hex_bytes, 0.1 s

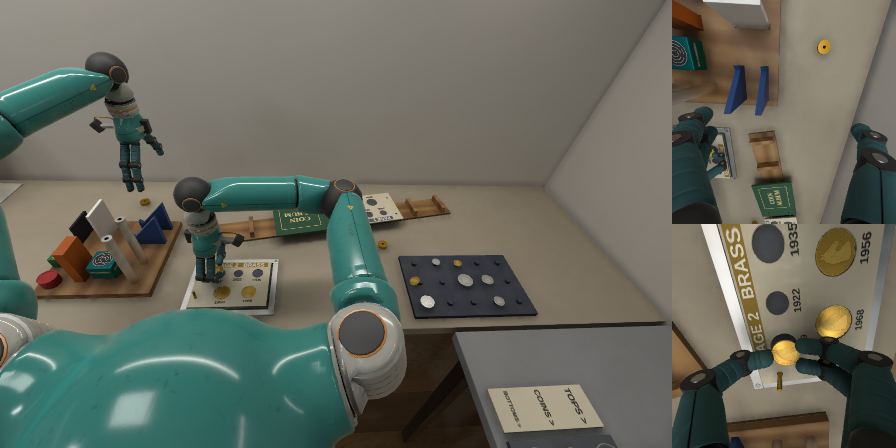R -259 621 472, 0 100 -2, -3 -2 -100, 21, tips 0 -19 129, 12 19 131, -12 19 131. L -459 463 671, 0 100 0, -6 0 100, 126, tips 0 83 140, 12 -82 142, -12 -82 142. Base. Camera 651, 4 68 73, 100 -6 0

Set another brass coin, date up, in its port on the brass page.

8087F5827800800800F3A80080080080080080080080080080080080080080080000A800800800800800800800800800800800800
